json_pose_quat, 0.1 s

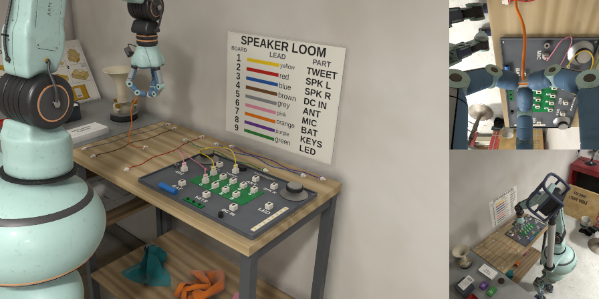R 350 75 250, 0 2 -100, 87 -50 -1, 7, tips 0 -14 132, 11 6 132, -7 5 130. Base. Camera -412 -900 603, 69 61 -39, 67 -74 2
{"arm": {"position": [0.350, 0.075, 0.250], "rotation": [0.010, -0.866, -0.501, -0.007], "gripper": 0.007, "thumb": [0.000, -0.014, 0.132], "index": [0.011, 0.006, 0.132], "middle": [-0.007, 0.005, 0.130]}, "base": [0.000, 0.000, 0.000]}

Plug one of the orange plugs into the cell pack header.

{"arm": {"position": [0.350, 0.041, 0.216], "rotation": [0.023, -0.866, -0.500, -0.014], "gripper": 0.000, "thumb": [0.001, -0.005, 0.126], "index": [-0.002, -0.005, 0.119], "middle": [-0.003, 0.003, 0.128]}}
